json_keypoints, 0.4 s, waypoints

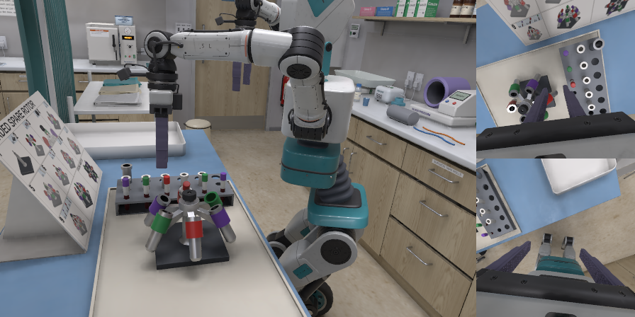R 299 57 281, 0 0 -100, 0 -100 0, 128. L 368 515 164, -3 12 -99, 40 -91 -12, 39. Base. Camera 13 1221 486, 22 -90 -37, -96 -26 6
{"right": {"points": [298.9, 57.5, 401.1, 299.0, 131.5, 281.1, 299.0, -16.5, 281.1]}, "left": {"points": [372.2, 500.7, 283.3, 379.9, 488.0, 160.6, 356.2, 542.1, 167.9]}, "base": [0.0, 0.0, 0.000]}

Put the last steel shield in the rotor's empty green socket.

{"right": {"points": [299.1, 57.3, 400.9, 299.0, 131.4, 280.9, 299.1, -16.6, 280.9]}, "left": {"points": [469.9, 422.9, 246.6, 517.0, 412.1, 132.8, 492.7, 466.4, 133.1]}}
